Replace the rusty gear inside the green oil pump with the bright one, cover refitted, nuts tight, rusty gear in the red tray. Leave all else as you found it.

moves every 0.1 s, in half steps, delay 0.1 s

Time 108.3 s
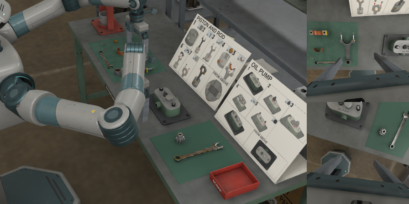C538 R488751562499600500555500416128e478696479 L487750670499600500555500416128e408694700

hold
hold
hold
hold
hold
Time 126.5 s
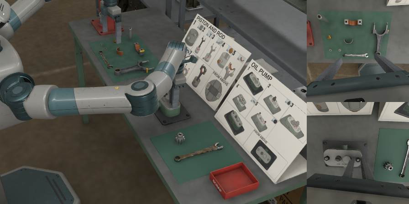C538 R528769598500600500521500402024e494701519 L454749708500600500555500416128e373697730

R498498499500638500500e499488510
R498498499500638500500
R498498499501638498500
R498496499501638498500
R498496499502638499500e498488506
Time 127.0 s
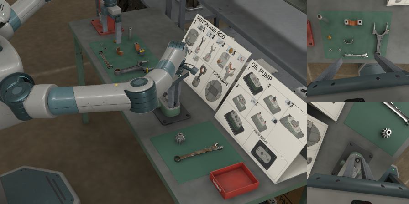C538 R528769598500600499426500433024e494698520 L454749708500600500555500416128e373697730

R498498499502640501500
R498498499502640501500
R498498499500638500500
R498496499501638498500e498484508
R498498499500638500500
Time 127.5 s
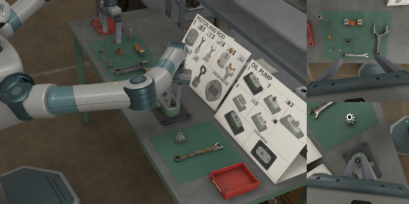C538 R528769598500600500405500530024e493696519 L454749708500600500555500416128e373697730

R496498499500638500500
R498498499500638500500e497484512
R498498501501638498500
R498498499500640500500
R496496499500640500500
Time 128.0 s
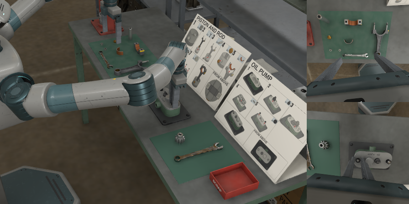C538 R528769598500600500477500597024e492692520 L454749708500600500555500416128e373697730

R498496499500640500500e497482512
R498498499500634500500
R498498499500618500500
R498498499500594500500
R498498499500558500500
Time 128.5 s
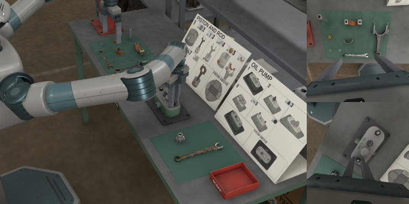C538 R528769598500600500571500571024e491688521 L454749708500600500555500416128e373697730

hold
hold
R498496499500502500476
hold
hold
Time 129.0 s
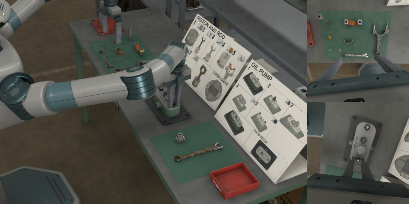C538 R528769598500600500586500550016e491687521 L454749708500600500555500416128e373697730

hold
R496496499500492500500
R496496499498454499500
R496496499498408499500e505514505
R496496499500376500500
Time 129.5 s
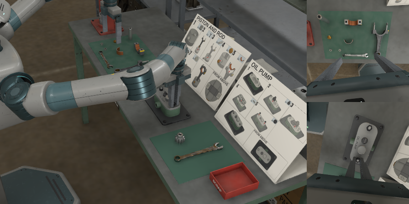C538 R528769598500600500573500568016e492688521 L454749708500600500555500416128e373697730

R496496499500364500500e506518502
R496496499500362500500
R496496499500360500500
R496496499500360500500
R496496499500360500500e505518503
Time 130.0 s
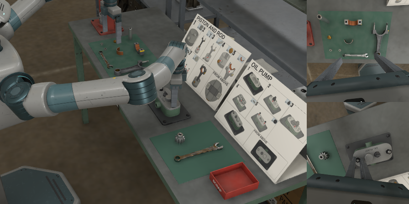C538 R528769598500600500479500598016e493692520 L454749708500600500555500416128e373697730

R496496499500360500500
R496496499500360500500
R496496499500360500500e505516505
R496496499498360499500
R496496499498360499500
